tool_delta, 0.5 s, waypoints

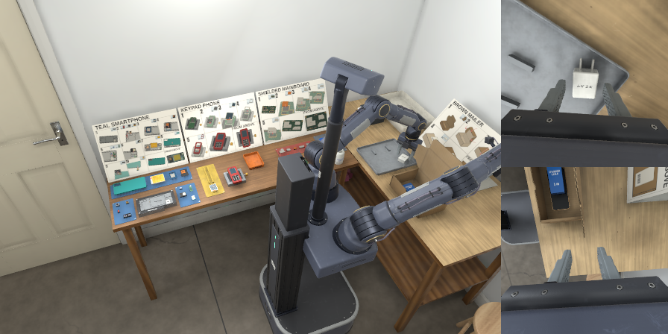R 937 1131 1080, -7 98 21, 95 0 32, 40. L 814 1382 1491, 0 100 0, 72 0 -70, 59. Base. Camera 1423, -1 70 71, 100 1 0

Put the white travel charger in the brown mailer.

R500500500 L500500520500500500460 B500500500
